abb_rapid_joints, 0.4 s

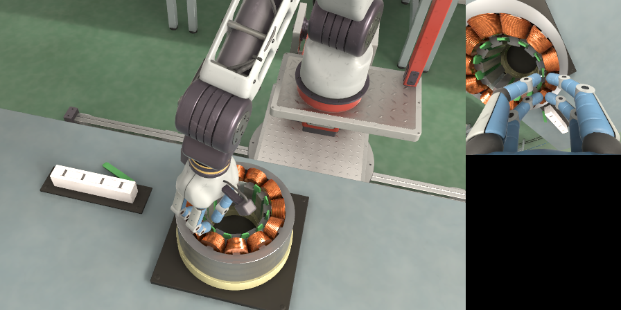R joints 17 22 104 -6 53 17, 787 -177 140, -2 -9 -100, 86 -51 3, 7, tips 18 -10 145, 18 13 146, -18 10 146, -18 -8 146. Torso joints 380. Base. Camera 1202 -41 856, -60 -13 -79, -23 97 1
MoveAbsJ [17.3,21.7,104.3,-6.5,53.4,17.5], vmax, fine, tool0;
g_MoveTo 7.0;
Set_thumb [18.5,-10.4,145.1];
Set_index [18.4,12.6,145.6];
Set_middle [-18.4,10.0,145.6];
Set_ring [-18.4,-8.4,145.8];
Set_torso [380.0];
Set_base [0.0,0.0,0.0];

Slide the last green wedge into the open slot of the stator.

MoveAbsJ [22.1,18.9,103.4,-5.6,57.0,11.4], vmax, fine, tool0;
g_MoveTo 43.8;
Set_thumb [18.5,-31.1,146.4];
Set_index [18.4,32.4,146.4];
Set_middle [-18.4,30.0,146.3];
Set_ring [-18.4,-31.0,146.5];
